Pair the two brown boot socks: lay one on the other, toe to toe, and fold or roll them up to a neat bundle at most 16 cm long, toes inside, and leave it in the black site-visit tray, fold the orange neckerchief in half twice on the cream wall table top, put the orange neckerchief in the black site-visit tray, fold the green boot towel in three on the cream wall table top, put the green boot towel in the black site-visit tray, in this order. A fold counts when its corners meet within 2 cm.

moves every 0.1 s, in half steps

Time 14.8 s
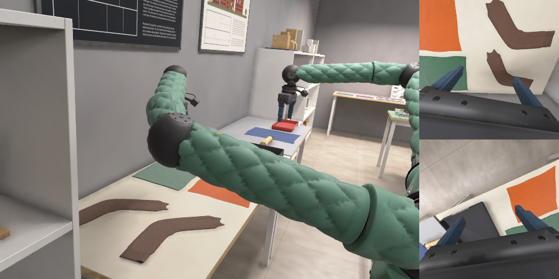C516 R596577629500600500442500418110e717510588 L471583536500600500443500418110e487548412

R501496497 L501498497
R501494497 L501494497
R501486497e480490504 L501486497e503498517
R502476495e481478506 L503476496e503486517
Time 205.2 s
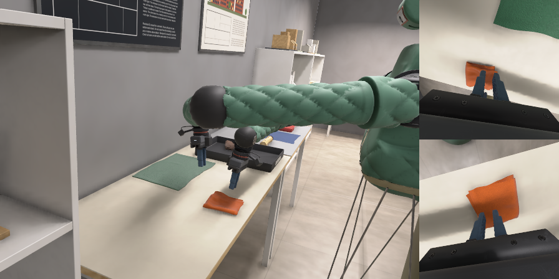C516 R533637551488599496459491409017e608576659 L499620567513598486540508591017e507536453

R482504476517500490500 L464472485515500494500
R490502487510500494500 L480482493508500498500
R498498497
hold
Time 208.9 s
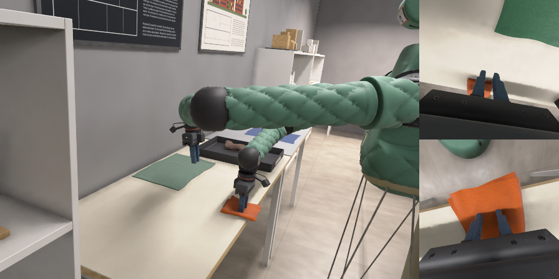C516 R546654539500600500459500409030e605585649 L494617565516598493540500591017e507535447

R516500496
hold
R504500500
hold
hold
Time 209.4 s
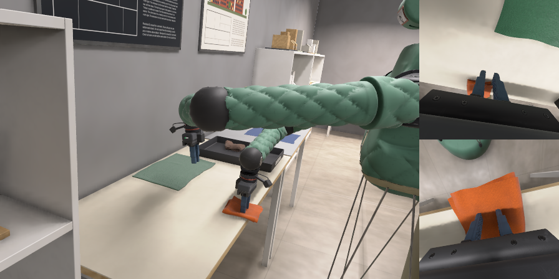C516 R547654539500600500459500409030e606586649 L494617565516598492540500591017e507535447

R503478501
R505458502501498502500
R515446498504482511500
R531450494509464520500e487460514
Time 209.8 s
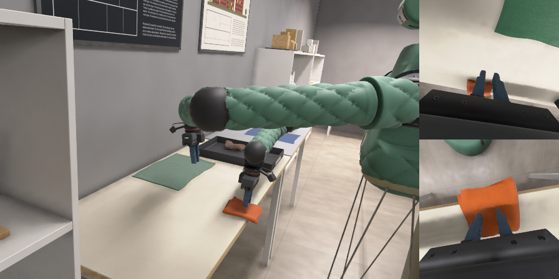C516 R549646538494600502467500405030e605583651 L494617565516598492540500591017e507535447

R542460493515454526500e482454512
R545470491518448529500
R545476491523446529500
R544478492526446527500
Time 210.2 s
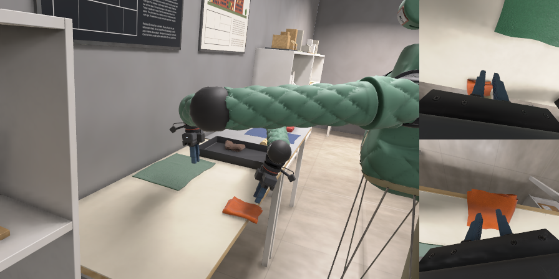C516 R558640536471595510505512401030e600574652 L494617565516598492540500591017e507536447

R540488494531450526500e464458485
R532496496533454527500e460458477
R529502498536454528500e457460469
R522510499540458526500e454466459
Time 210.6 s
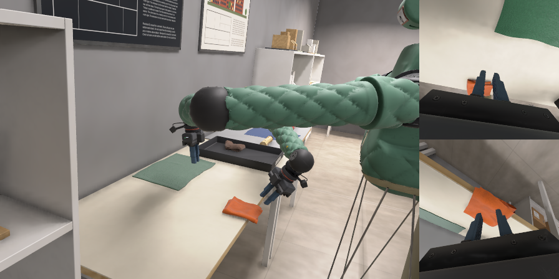C516 R564640535448583519533540414030e592565647 L494617565516598492540500591017e507535447

R517516502543460528500e449468446
R513520502546464529500e446472436
R509524504547468527500e449480425
R507526505549472526500e451486420
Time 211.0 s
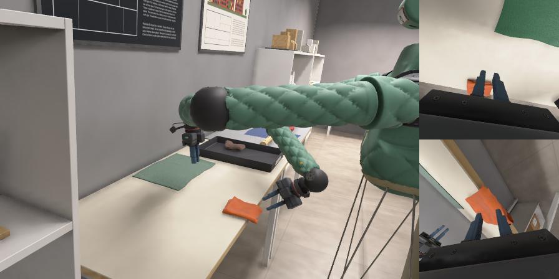C516 R566645536426562528540573445030e580560632 L494617565516598492540500591017e507535447

R507524505550474525500e452488414
R506522503547480522500e460496417
R506518503537486516500e472498433
R506512503526490510500
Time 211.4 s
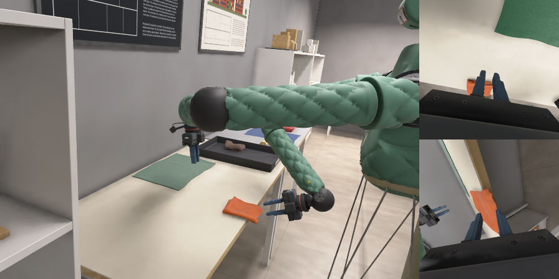C516 R567650537415541532534591476030e571559614 L494617565516598493540500591017e507535447

R504504503515496506500
R503500501505500502500
hold
hold
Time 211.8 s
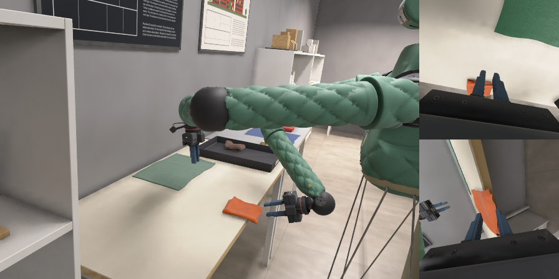C516 R567650537414538533533592481030e569560610 L494617565516598492540500591017e507535448

R504502507e508504523 L522508495502498503500
R506508515498500497500e518512540 L542522488505498509500
R505512525497500495500e529518560 L557534484507500512500
R500516530496500493500e539524574 L568538483506500515500
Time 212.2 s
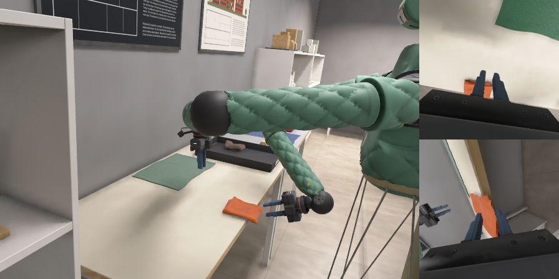C516 R568653540415541533536591480030e573563617 L503623562509600496540500592017e508537443

R494516531495500491500e544522579 L576542480506500515500
R486514528496500493500e542518571 L574542481506500515500
R484508520498500497500e535514554 L572546478506500515500
R485504515e527510540 L571550479507500512500
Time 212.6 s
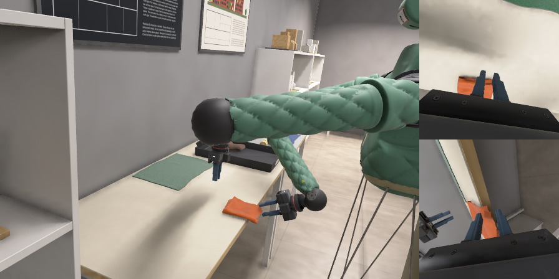C516 R565656546417545532540589478030e581568631 L518633558498600501540500592017e509541437

R492494507e519506530 L563552478505498509500
R497490504e519510526 L559554479504498507500
R500484500e518508524 L546548484
R503482501e518508524 L533536489
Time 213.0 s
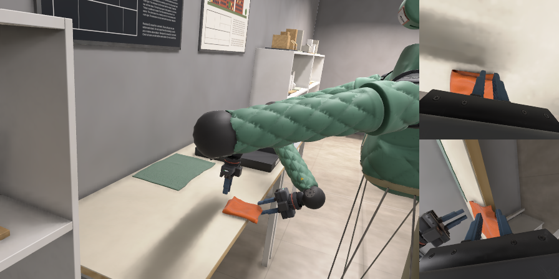C516 R563654546417545533540589478030e585570635 L529644553494600504539499592017e511548434

R503480501e518506524 L519518496
R501482502e517506523 L508504498
R501484502e519510522
R503490501e518512520
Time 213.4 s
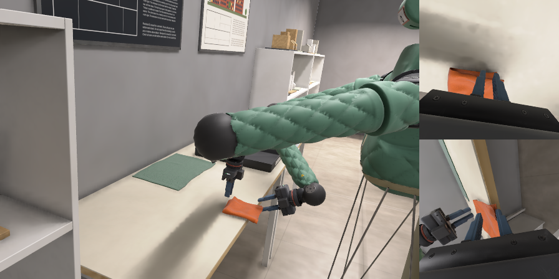C516 R563651546417545532540589478030e589572639 L530646553494600504539499592017e511550434

Re512508514
hold
hold
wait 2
L504498503
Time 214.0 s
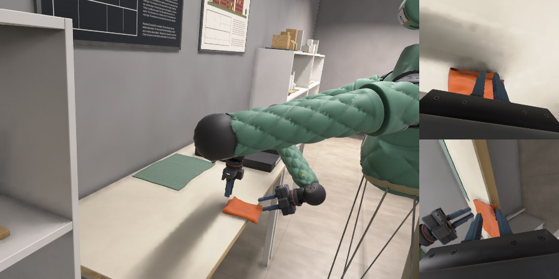C516 R563650546417545532540589478030e591574640 L530646553494600504539499592017e511550434

hold
L504498503
hold
hold
hold
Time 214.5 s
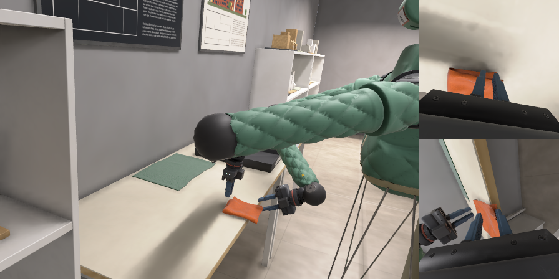C516 R563650546417545532540589478030e591574640 L530646553494600504539499592017e511550434

R502496499500500500470 L505508502498502501500
L509518504
R503500501e510506510 L507524505498502501500
Re520516516 L504524503
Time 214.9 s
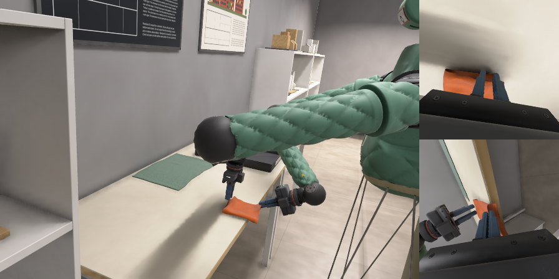C516 R563651546417545532540589478002e591574641 L531650554494600503540500592017e511552436

R503502501e523520517 L503520501
Re519518514 L503514501
L503508501
R503498501 L503506501
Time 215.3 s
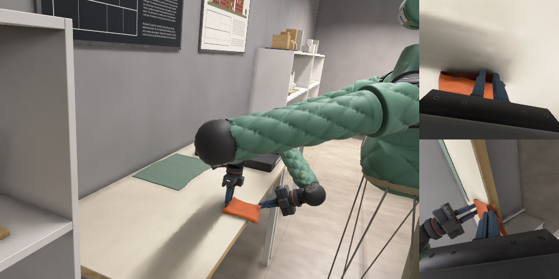C516 R563651546417545532540589478002e595579643 L531654554493600502540500592017e512554437

L503502501
hold
hold
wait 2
R499490503e512502514
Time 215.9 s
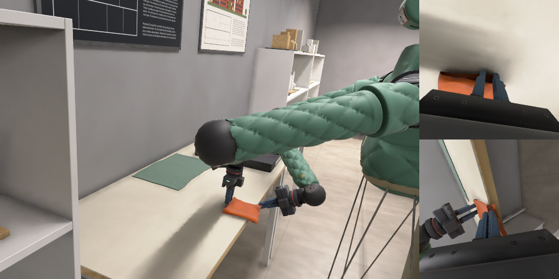C516 R563651546417545532540589478002e595578643 L531654554493600503540500592017e512554437

R498482505e520504523 L503500501
R498480513e525502528
R498480517e526500531
R498490517e528506530
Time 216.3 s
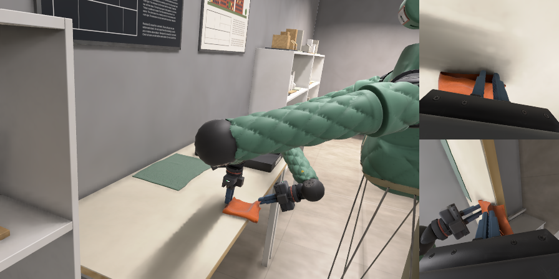C516 R562647549417545532540589478002e600580648 L531654554493600503540500592017e512554437

R500502512e527514524
R503510505e527520515
R506516499e524526507
R504516495e524528505
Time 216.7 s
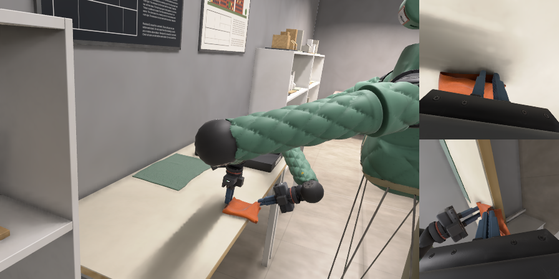C516 R563650550417545532540589478002e605584650 L531654554494600503540500592017e512554437

R503510496e524526505
R503504498
hold
R503498501
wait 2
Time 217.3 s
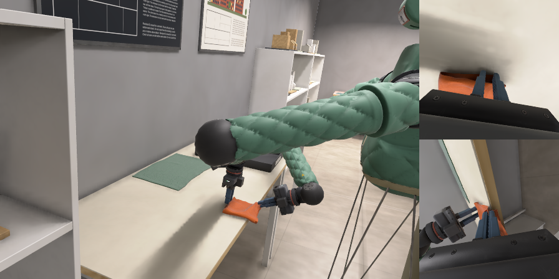C516 R563652549417545532540589478002e608588650 L531654554494600503540500592017e512554437

hold
R503498501500500500512
hold
hold
hold
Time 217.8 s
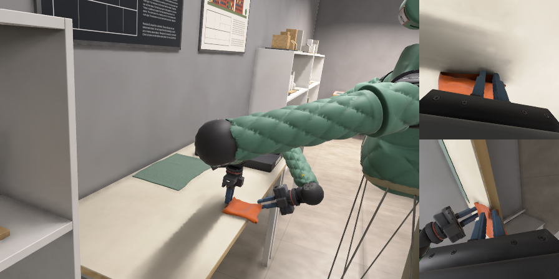C516 R563652549417545532540589478014e608588650 L531654554494600503540500592017e512554437

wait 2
R506494499
R514488497e516512507
R523486492e530526509
R529484491e531528506
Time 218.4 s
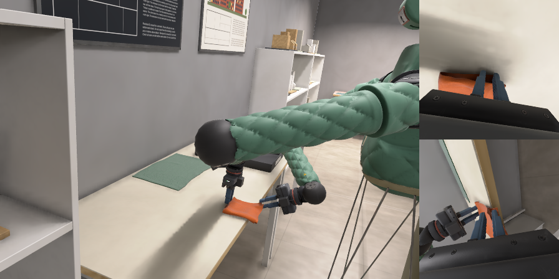C516 R565650548417545532540589478014e611591651 L531654554494600503540500592017e512554437

R532486487 L503496501
R526490481e512522493 L501488502
R517498477e524538489 L495472503499500498500
R507506476501500502500e523540487 L490450506497500495500
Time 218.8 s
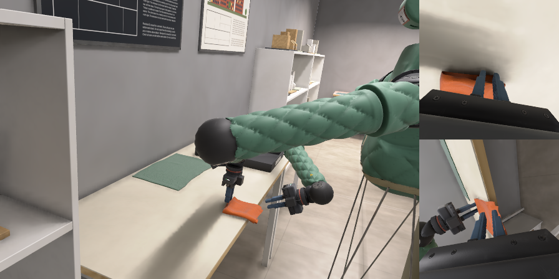C516 R570649544417545532540589478014e615598649 L531652554494600502540500592017e511553437

R499512473500498504500 L481432511496500493500
R489512467501498506500e499524473 L469424515496500493500
R488510475e506524478 L461422520497500490500
R493504488501500502500e507514492 L461424520497500490500
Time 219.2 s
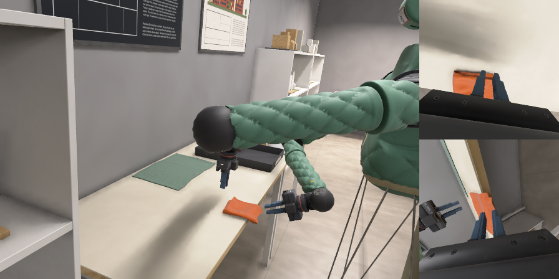C516 R568652538416543532538590479014e617605643 L524636557500600500540500592017e510545437

L466434517495500491500
L476450514495500491500
L483466510497500495500
L495486503
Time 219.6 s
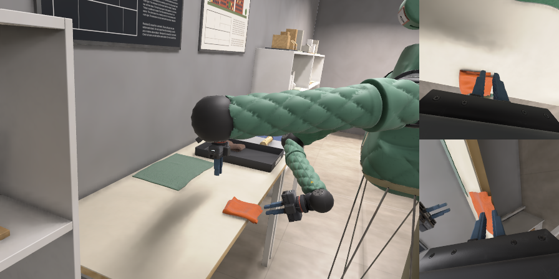C516 R568652538415543532538590479014e617605643 L518626560506600497540500591017e509540439

hold
hold
R510498513501500502528e527510515 L512506498
R515500526e552518528 L523514496e499508507
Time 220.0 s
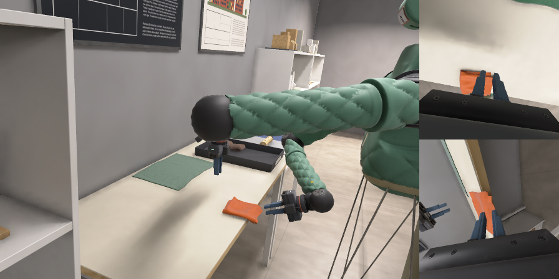C516 R568652539415542532537590479014e619606644 L518626559506600497540500592017e509540439

R517500539 L539526492
R515500544 L550534488
R505504541 L559544483
R494508531 L559546483501498502500
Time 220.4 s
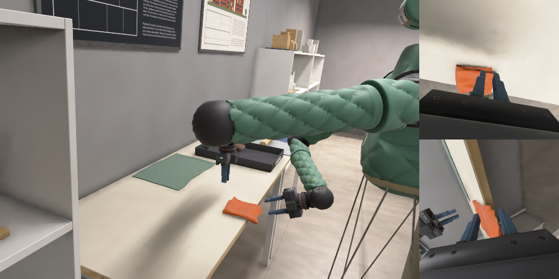C516 R570652547415542532537591479042e627606651 L528634557506600497540500592017e509544438

R480512522 L555542483
R470514519 L548536487
R470512517e493486508 L530536492e505522509
R479510512e491488505 L519542496e504522511
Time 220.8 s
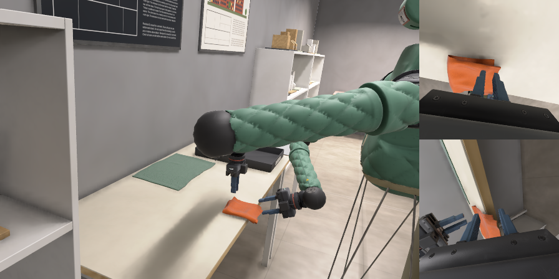C516 R565656552415542533537591480042e628603654 L537643554505600497540500592017e510549438

R488510507 L508538498
R495510503 L504530500
R500506500 L502522499
R502504499 L502516499
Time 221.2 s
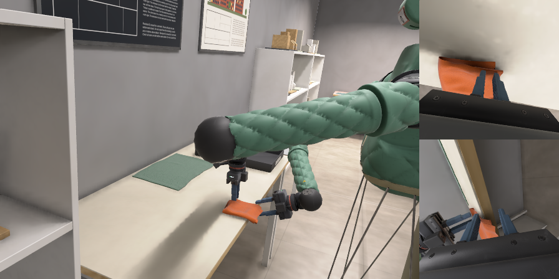C516 R563658553415542533537591479042e628603654 L538650554505600497540500592017e511553439

R503502501 L502510499
R503502501 L503504501
L503500501
hold
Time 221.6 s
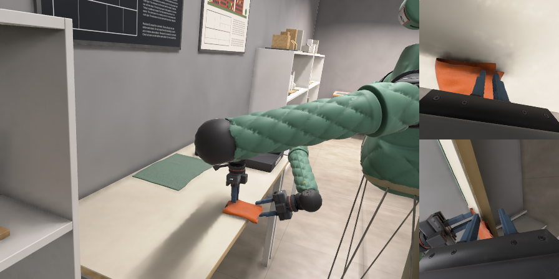C516 R563659553415542532537591479042e628604654 L538652554505600497540500592017e511554439

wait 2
R502498499
R501500497
hold
R502500499
hold
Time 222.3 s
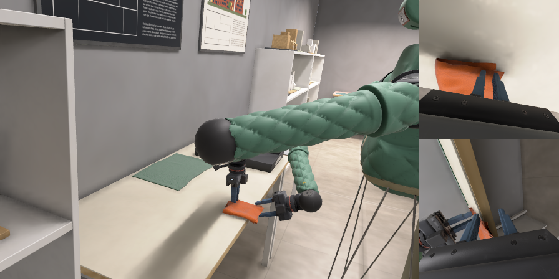C516 R563659552415542533537591479042e628604654 L538652554505600497540500592017e511554439

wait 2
L501498502
L497498502
L495498503
L495498503
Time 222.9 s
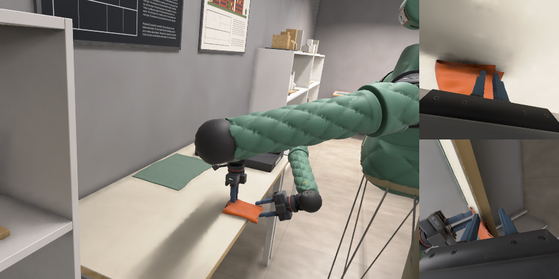C516 R563659552415542533536591479042e628604654 L537652554505600497540500592017e511555439

L495498503
L493498504
L495498503
L497498504
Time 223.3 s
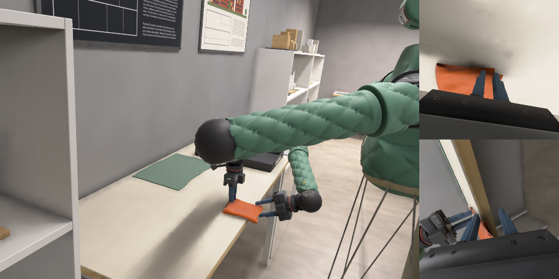C516 R563659552415541533536591479042e628604654 L535653555505600497539500592017e511555440

hold
hold
L502496499
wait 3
L503500501
L503502501
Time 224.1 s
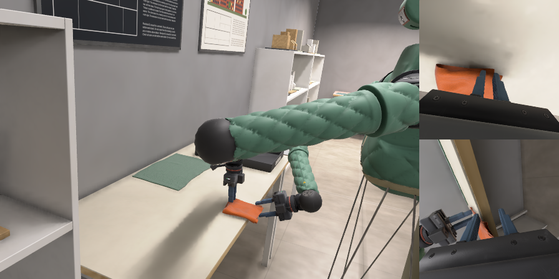C516 R563659552415541533536591479042e628604654 L535653555505600497540500592017e511555440

L503502501
L500502500
L498500501
L495498503
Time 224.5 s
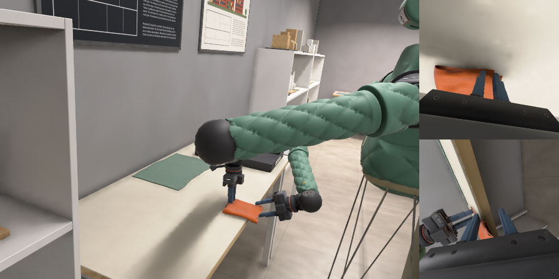C516 R563659552415541533536591479042e628604654 L535654555505600497540500592017e511555440

L495496503
L495496503
hold
hold
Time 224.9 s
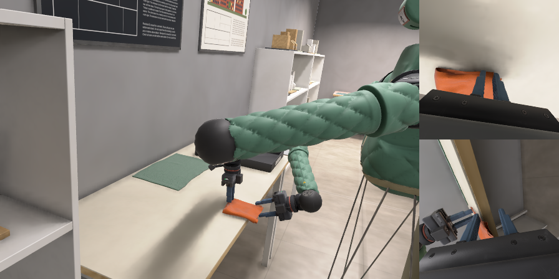C516 R563659552415542533536591479042e628604654 L533653556505600497540500592017e511555440

hold
R498490492
R491482484501502497500
R486484476
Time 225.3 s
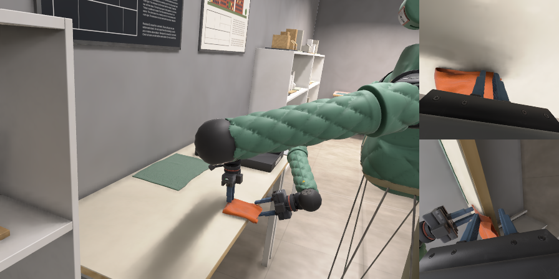C516 R561657550416542533537590479042e626604652 L533653556505600497540500592017e511555440

R484492468e475504475
R484492468e473502476
R485484474 L503498501
R491476484
